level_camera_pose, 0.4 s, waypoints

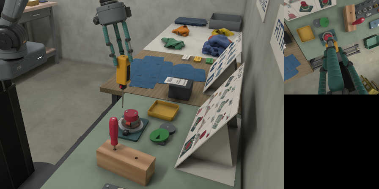R -62 335 904, 25 95 -19, 3 -21 -98, 50. Base. Camera 646, 1 47 88, 100 -3 0
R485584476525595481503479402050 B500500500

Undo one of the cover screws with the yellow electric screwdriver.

R490584475526594480496480402041
